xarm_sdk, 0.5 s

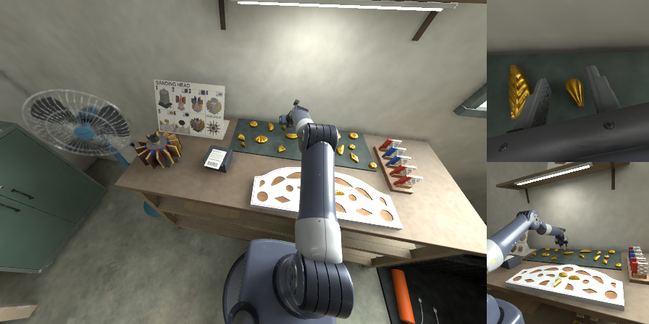R 862 74 63, 64 19 -74, 28 -96 0, 44. Base. Camera 16 168 707, 60 12 -79, 19 -98 0
arm.set_servo_cartesian([862.1, 73.7, 63.4, -179.7, -41.9, 16.0])
arm.set_gripper_position(338)
base.move(0.0, 0.0, 0.0)

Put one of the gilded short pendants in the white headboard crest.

arm.set_servo_cartesian([864.0, 72.5, 46.2, -179.9, -41.7, 19.6])
arm.set_gripper_position(292)
